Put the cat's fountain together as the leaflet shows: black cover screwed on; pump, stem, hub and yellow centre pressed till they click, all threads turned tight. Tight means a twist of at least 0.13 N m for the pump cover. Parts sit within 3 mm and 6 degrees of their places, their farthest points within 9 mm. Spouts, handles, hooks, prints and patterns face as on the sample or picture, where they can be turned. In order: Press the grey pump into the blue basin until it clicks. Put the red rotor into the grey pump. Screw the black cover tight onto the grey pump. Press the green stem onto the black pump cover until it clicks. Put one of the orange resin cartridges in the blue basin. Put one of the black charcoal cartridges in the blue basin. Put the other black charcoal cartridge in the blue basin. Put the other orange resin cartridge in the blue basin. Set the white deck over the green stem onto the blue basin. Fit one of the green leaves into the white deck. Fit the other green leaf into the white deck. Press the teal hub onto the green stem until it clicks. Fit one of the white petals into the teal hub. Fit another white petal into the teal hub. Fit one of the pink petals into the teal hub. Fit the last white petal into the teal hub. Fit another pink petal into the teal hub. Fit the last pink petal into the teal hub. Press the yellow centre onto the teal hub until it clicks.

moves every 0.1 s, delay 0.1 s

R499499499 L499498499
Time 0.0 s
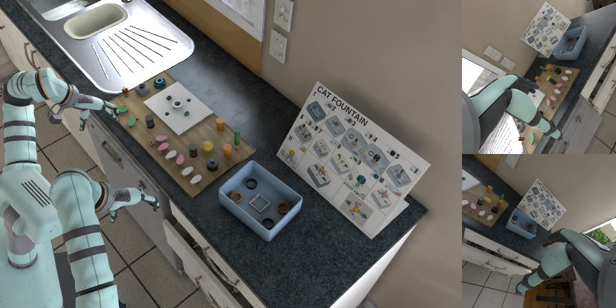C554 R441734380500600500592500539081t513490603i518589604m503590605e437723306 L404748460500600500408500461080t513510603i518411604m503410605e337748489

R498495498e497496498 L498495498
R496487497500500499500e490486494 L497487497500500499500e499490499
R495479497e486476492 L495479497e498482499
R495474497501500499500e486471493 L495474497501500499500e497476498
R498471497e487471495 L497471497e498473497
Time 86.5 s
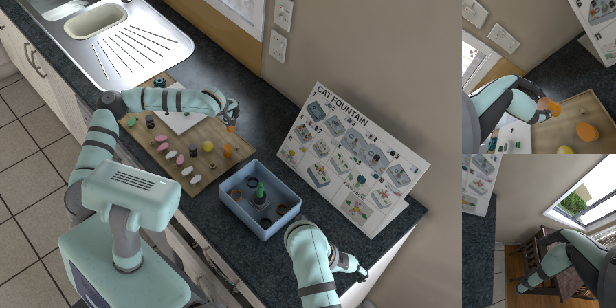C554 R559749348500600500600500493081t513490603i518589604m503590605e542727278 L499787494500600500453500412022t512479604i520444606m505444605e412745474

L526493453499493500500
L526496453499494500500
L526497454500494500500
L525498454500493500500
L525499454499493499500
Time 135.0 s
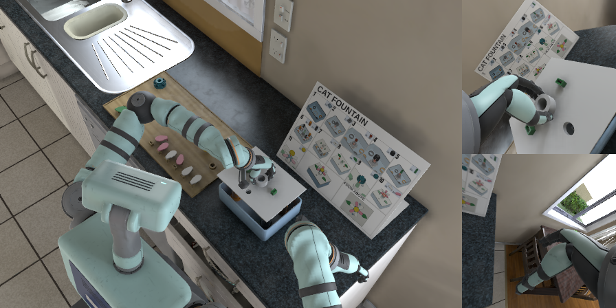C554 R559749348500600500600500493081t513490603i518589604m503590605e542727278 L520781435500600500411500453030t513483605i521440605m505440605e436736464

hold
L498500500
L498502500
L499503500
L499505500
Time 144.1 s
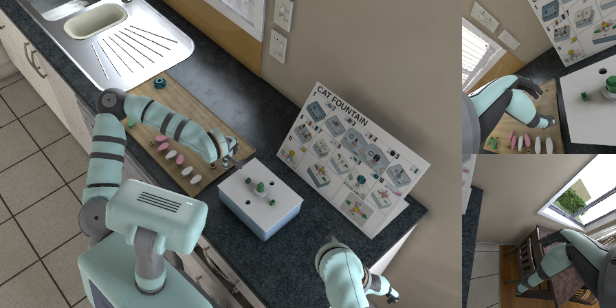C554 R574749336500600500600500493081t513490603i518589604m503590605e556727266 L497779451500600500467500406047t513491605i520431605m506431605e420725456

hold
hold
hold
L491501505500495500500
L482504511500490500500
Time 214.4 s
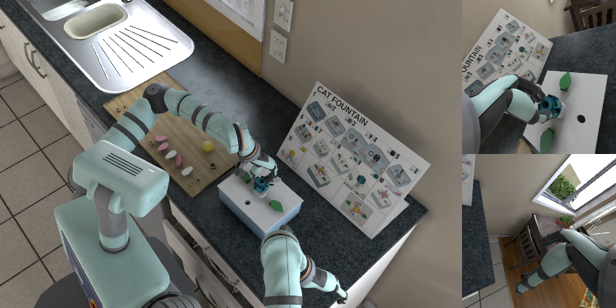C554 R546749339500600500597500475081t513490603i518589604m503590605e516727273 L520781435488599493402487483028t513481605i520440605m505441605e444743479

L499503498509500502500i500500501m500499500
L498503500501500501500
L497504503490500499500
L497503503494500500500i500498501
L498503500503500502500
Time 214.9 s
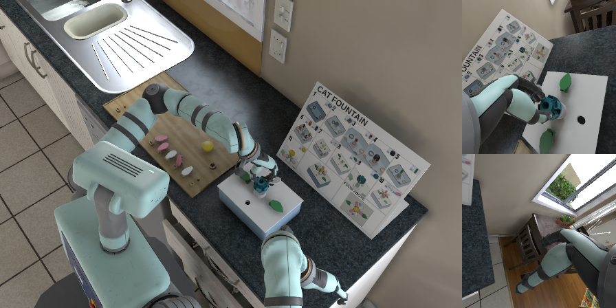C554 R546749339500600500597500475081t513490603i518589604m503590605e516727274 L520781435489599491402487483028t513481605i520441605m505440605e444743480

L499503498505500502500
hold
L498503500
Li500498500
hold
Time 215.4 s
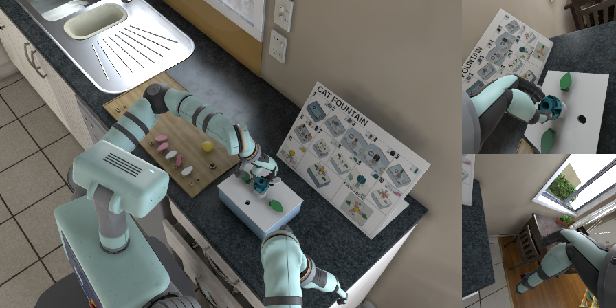C554 R546749339500600500597500475081t513490603i518589604m503590605e516727274 L521781434488599496402487483028t513481605i520441606m505440605e445742479

L498502501
L498496500
L497488500t500502499i500496500m500498500
L495482502500502500500i500498500
L491481504500504500500
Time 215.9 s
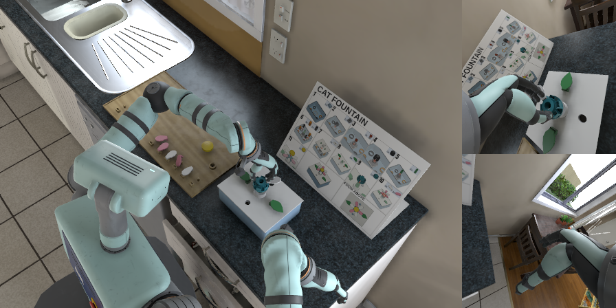C554 R546749339500600500597500475081t513490603i518589604m503590605e516727274 L520779435487599496402486483030t513482604i520438605m505439605e445741479

L486486506500506499500t500501500i500501500
L482492509500508499500
L475501513500512499500
L469508516500515498500
L465514518500517498500
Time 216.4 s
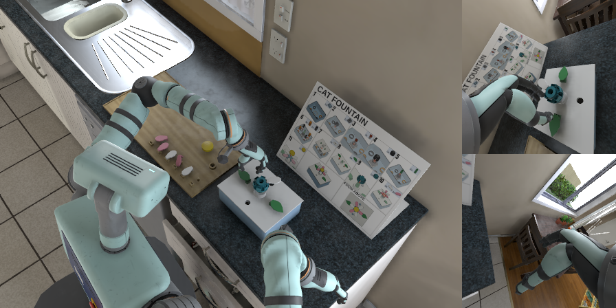C554 R546749339500600500597500475081t513490603i518589604m503590605e516727273 L511775440489599499401489500032t513483604i520438605m505438605e436741484

L463519520500519498500
L462522520500519498500
L462523519500518498500
L463523519499518498500
L463524519499519498500
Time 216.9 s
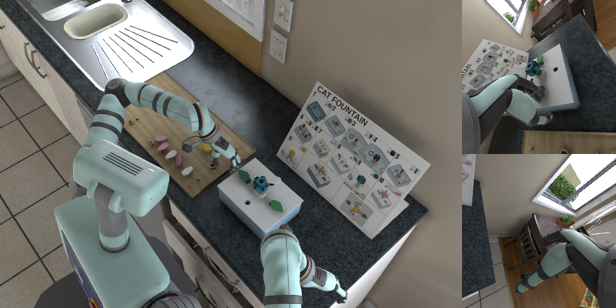C554 R546749339500600500597500475081t513490603i518589604m503590605e516727273 L491787450494600502406493534032t513483604i520438605m505438605e412753494

L463524520499519498500
L463523520499518498500
L462524519499518499500
L464523518498518499500
L470518516498515499500
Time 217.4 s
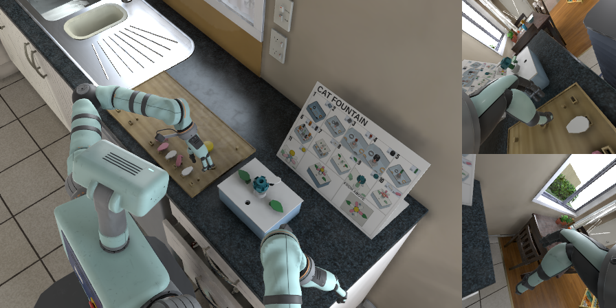C554 R546749339500600500597500475081t513490603i518589604m503590605e516727273 L471800461499600501424498565032t513483604i520438605m505438605e386758493

L478513512499511499500
L488507506500506500500
hold
hold
L499499499
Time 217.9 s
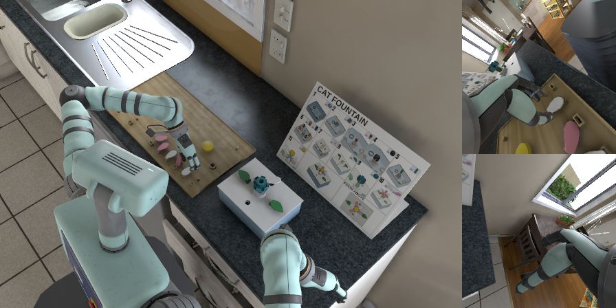C554 R546749339500600500597500475081t513490603i518589604m503590605e516727274 L463805465500600500433500574032t513483604i520438605m505438605e377757491

L498500499500501500500
L496506496
L493513494500502500500
L494515495
L497513497
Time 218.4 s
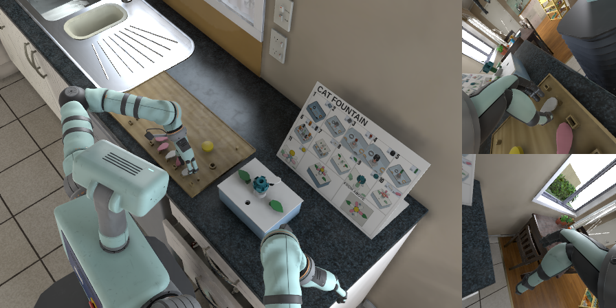C554 R546749339500600500597500475081t513490603i518589604m503590605e516727274 L461810464500600500435500576032t513483604i520438605m505438605e376758491

L499507498
L499501499
hold
Lt500498500i500503500m500502500
Lt500495500i500505500m500505500
Li500505500
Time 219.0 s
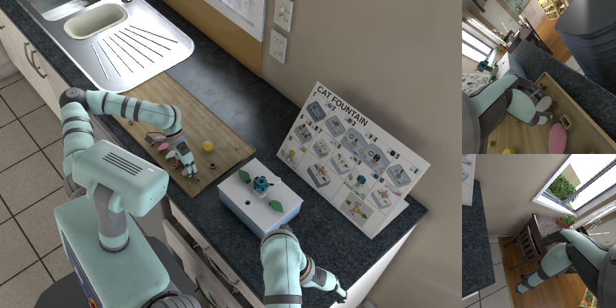C554 R546749339500600500597500475081t513490603i518589604m503590605e516727274 L461813463500600500435500576030t513482604i520440605m505439605e376760491

Lt500496500i500505500m500505500
Lt500496500i500505500m500505500
Lt500499500i500503500m500505500
Lt500501500i500500499m500505500
Lt500493499i500504499m500502499
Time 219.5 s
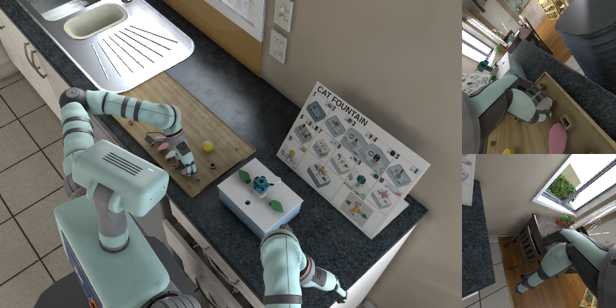C554 R546749339500600500597500475081t513490603i518589604m503590605e516727274 L461813463500600500435500576021t513479605i520445606m505446605e376760491

Lt501485496i499507498m500504498
Lt502479494i499510498m499506497
Lm499507497
Li498511496m500509496
hold
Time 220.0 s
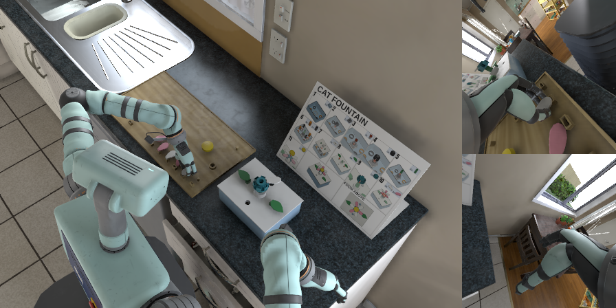C554 R546749339500600500597500475081t513490603i518589604m503590605e516727274 L461813463500600500435500576017t513477604i521446606m505447605e376760491

hold
hold
L500499499
L500499498
hold
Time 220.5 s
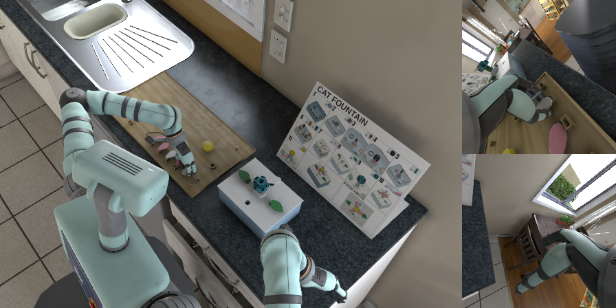C554 R546749339500600500597500475081t513490603i518589604m503590605e516727274 L461813463500600500435500576017t513477604i520447605m506447605e376760491

L500499499
hold
hold
L499492500
L500484499
L502480497
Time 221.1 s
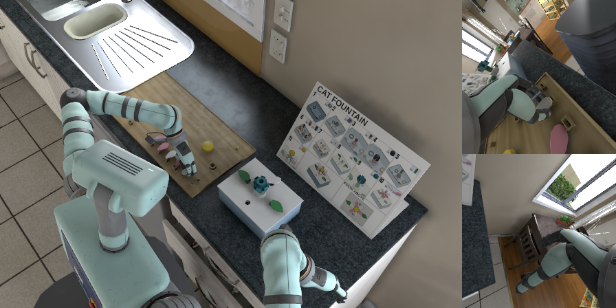C554 R546749339500600500597500475081t513490603i518589604m503590605e516727274 L461812463500600500435500576017t513477604i520447605m506447605e377760491

L506478495500498500500
L515475488500495500500
L524474482499494501500t502481494i499510497m499507497
L532474477499492501500
L538476473499490500500
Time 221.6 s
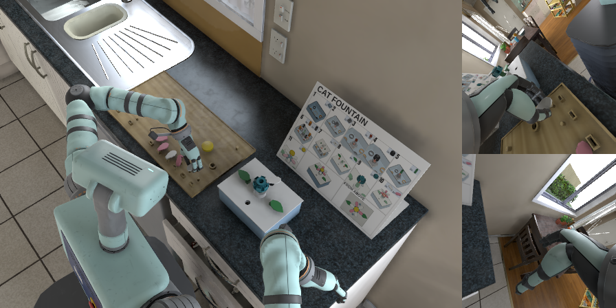C554 R546749339500600500597500475081t513490603i518589604m503590605e516727274 L468800458499600499431500572017t513477604i520447605m506447605e383758493

L539476471499489500500
L539476472499490500500
L539477472498490500500
L538478472498489500500
L538477472499489500500
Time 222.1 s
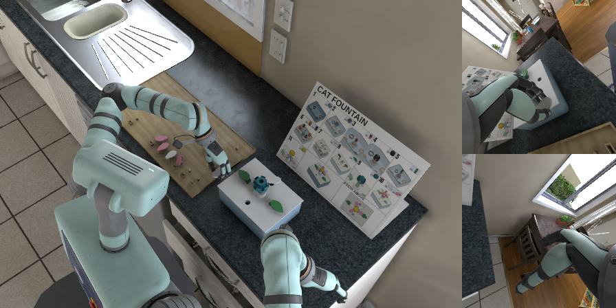C554 R546749339500600500597500475081t513490603i518589604m503590605e516727274 L490787444498600497418500557017t513477604i521446605m506447605e411757494

L538478472499490499500
L537480473498490499500
L534484475498490500500
L527491481499492499500
L519498487500495499500
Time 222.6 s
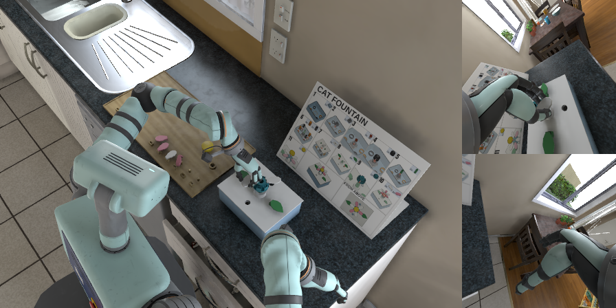C554 R546749339500600500597500475081t513490603i518589604m503590605e516727274 L511776429497600494408500540017t513477604i521446605m506447605e435749486

L510505492499497499500
L504509496
L500506499
L499501501
hold
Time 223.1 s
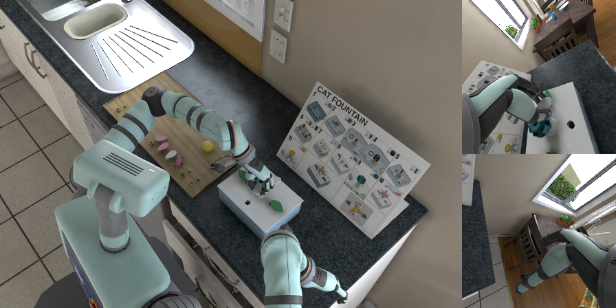C554 R546749339500600500597500475081t513490603i518589604m503590605e516727273 L517779424498600493407501536017t513477604i521446605m506447605e442750483

hold
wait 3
L498499501
hold
hold
hold
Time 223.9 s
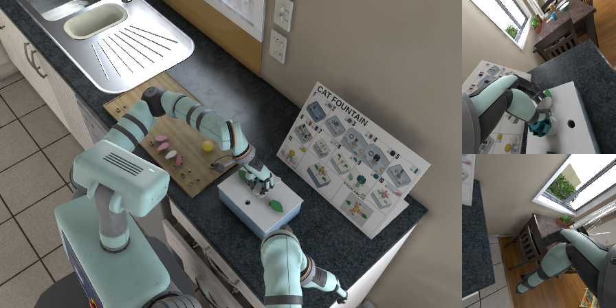C554 R546749339500600500597500475081t513490603i518589604m503590605e516727273 L517779425498600493407501536017t513477604i521446605m506447605e441750483

L498500500501501500500
L498502501502502499500
L498504501
L498505500
L499504500t503481494i498511497m499507498
L499503500
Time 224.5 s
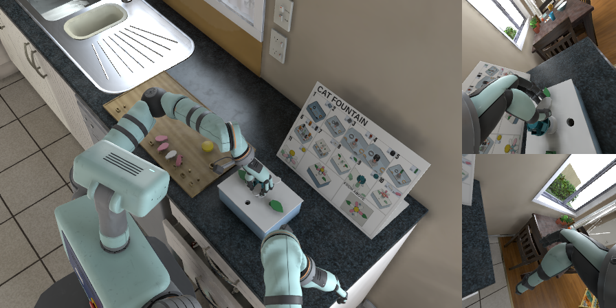C554 R546749339500600500597500475081t513490603i518589604m503590605e516727273 L517781425499600495407501537017t513477604i521446605m506447605e441752483

hold
L498500500
hold
hold
L499499501498500501500
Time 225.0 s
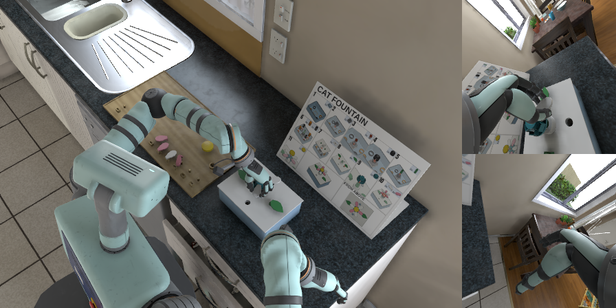C554 R546749339500600500597500475081t513490603i518589604m503590605e516727273 L517782425499600495407501537017t513477604i521446606m505447605e441752483

L499498501496500501500
L499498501495500501500
L499499501496500502500t502485496i498509497m500505498
L499499501498500501500t500495499i499503499m500502499
Lt500501500i500499500m500499500
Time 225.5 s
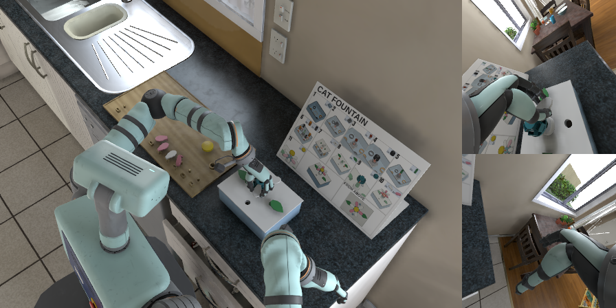C554 R546749339500600500597500475081t513490603i518589604m503590605e516727273 L517782425497599489407501537017t514477604i520446606m505447605e441754484

Lt500501500i500499500
L498499500t500501500i500498500m500498500
Lt500502500i500498500m500497500
Lt500504500i500496500m500496500
Li500497500
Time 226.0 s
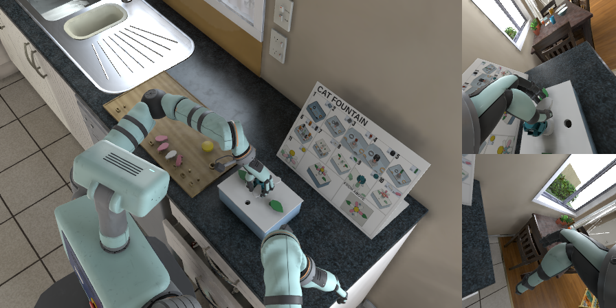C554 R546749339500600500597500475081t513490603i518589604m503590605e516727273 L517782425497599489407501537023t513480605i520444606m505445605e441754484

Lt500501500i500497500m500497500
Lt500499500
hold
Lt499499500i500500499
L499497500
L499493500503500499500i500501500
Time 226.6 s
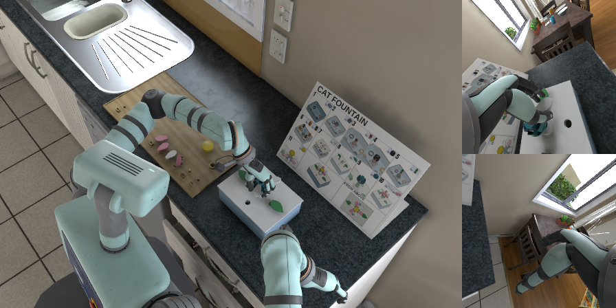C554 R546749339500600500597500475081t513490603i518589604m503590605e516727273 L517782425497599489407501537028t513481605i520440605m505440605e441754484

L498489499506500498500
L498487499507500498500
L498487499507496498500t500502500i500497500m501497500
L498492499505478499500t500508500i500492500m501492500e504481494
L498497499502459500500t500509500i500491500m500492500
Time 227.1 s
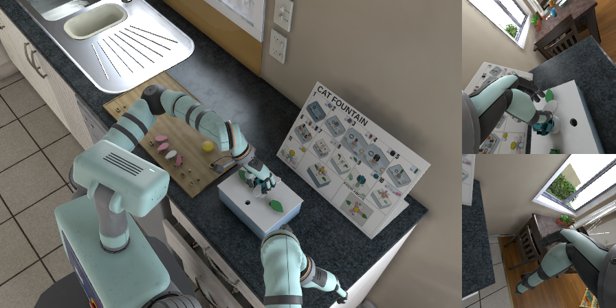C554 R546749339500600500597500475081t513490603i518589604m503590605e516727273 L517777425499600499405500530030t513482605i520439606m505439605e442748482

L499498499500450500500m500494500
L499498500500448500500t500503500
L499498499500448500500
L499498500501448499500
L498499500501448500500
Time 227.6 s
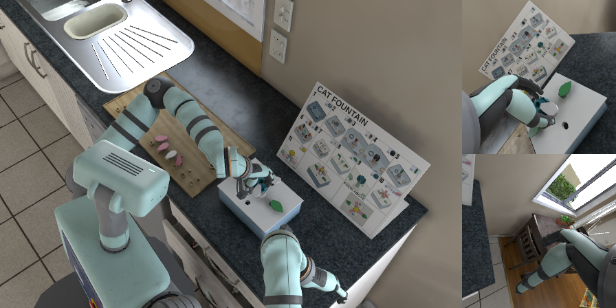C554 R546749339500600500597500475081t513490603i518589604m503590605e516727274 L517777425500600499419499441046t512490605i520431606m505431605e448727470

L498498500499451501500
L496498498493470503500
L495500497487490503500
L496501499490498502500
hold
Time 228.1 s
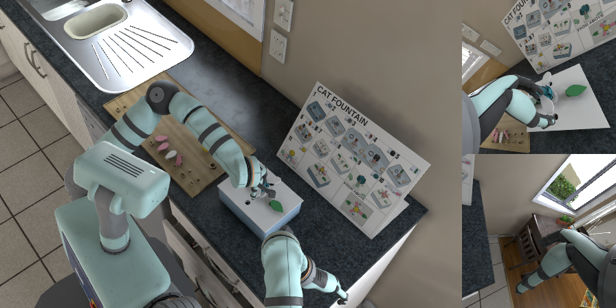C554 R546749339500600500597500475081t513490603i518589604m503590605e516727274 L517777423497599488464488407046t512490605i520431606m505431605e453715454

L498498499
hold
hold
hold
L499500501
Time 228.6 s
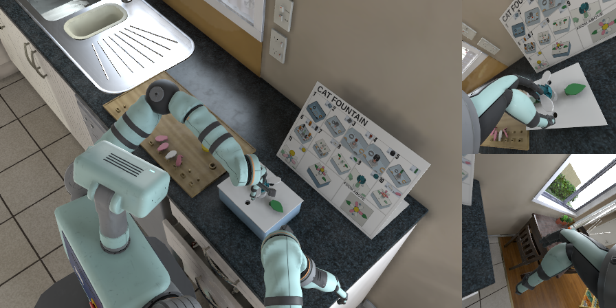C554 R546749338500600500597500475081t513490603i518589604m503590605e516727273 L516777423497599487465486407046t512490605i520431606m505431605e453715455

L499501501500499500500
L499501500
L498501499500499500500
L498502500
L499501501
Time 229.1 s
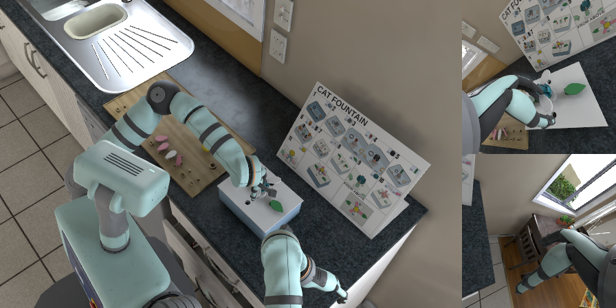C554 R546749339500600500597500475081t513490603i518589604m503590605e516727274 L516779423497599487466486407046t512490605i520431605m505431605e454716454

L499501501
L499502502
Li499500500
L499502501
hold
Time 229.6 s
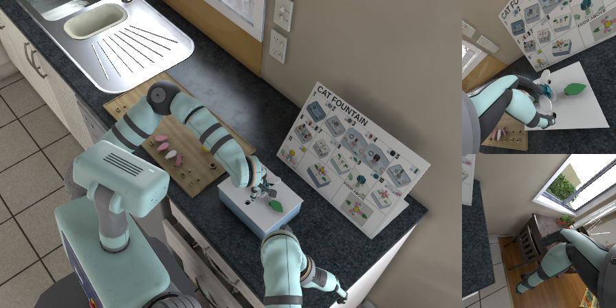C554 R546749339500600500597500475081t513490603i518589604m503590605e516727274 L517780424497599487466487407045t512490605i520432605m505432605e454716455

L498501500i500499500
L498502500
hold
L498502501m500498501
L498503501
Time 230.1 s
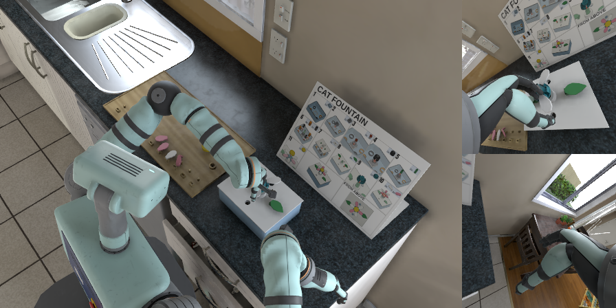C554 R546749339500600500597500475081t513490603i518589604m503590605e516727274 L517780424497599487466487407045t512490605i520432605m505432605e454716455

hold
L499502500
L499502500
L498503500499500500500i501499500
L497503500498500497500
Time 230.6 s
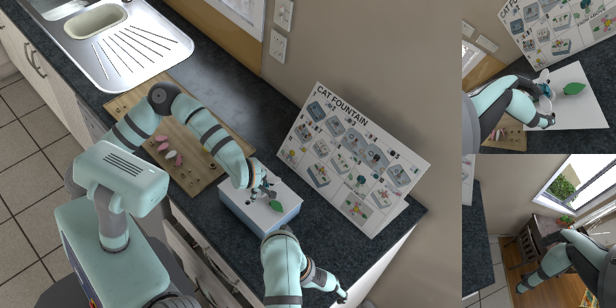C554 R546749339500600500597500475081t513490603i518589604m503590605e516727274 L517781423497599487466487407045t512490605i520432605m505432605e454717455

L497503500498500496500
L499503500500500503500m500497501
L501504499502500509500i500498500
L499504499499500501500m499497501e504507502
L496504501496500492500
